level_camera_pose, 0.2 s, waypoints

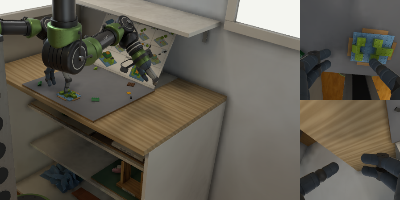R 61 639 1378, 44 87 22, -44 0 90, 35, tips 0 -27 129, 12 26 130, -12 26 130. L -317 733 1481, -2 100 1, 79 2 -62, 69, tips 0 43 145, 12 -42 147, -12 -42 147. Base. Camera 779, 4 46 89, 100 -8 0
R515660595544587522456500590035t500500500i500500500m500500500 L421683620498600501579502438069t500500500i500500500m500500500 B500500500

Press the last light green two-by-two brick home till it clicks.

R515660595544587522456500590036 L421685620498600501579502438074t500502500i500497500m500497500
